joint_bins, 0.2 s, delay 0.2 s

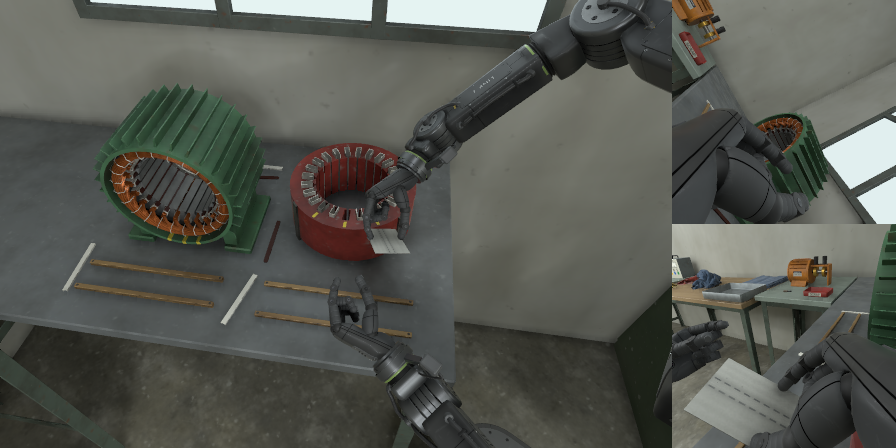R joints 89 34 -132 83 16 32 114, 495 -49 165, -45 58 -68, 74 67 8, 28, tips 13 10 105, 13 64 106, 6 37 57, -8 34 52, -18 34 47. L joints -15 4 -19 98 28 28 73, 469 85 187, 66 -66 36, -71 -71 0, 11, tips 12 -24 105, 12 -57 106, 5 -36 62, -8 -33 56, -18 -33 50. Torso joints 845. Base. Camera 248 386 742, 42 -52 -75, -78 -63 0

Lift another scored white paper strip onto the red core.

120 124 138 110 116 139 138 41 128 128 128 128 128 128 128 128 128 128 128 128 128 128 128 144 120 114 103 143 142 111 34 128 128 128 128 128 128 128 128 128 128 128 128 128 128 128 127 128 128 128
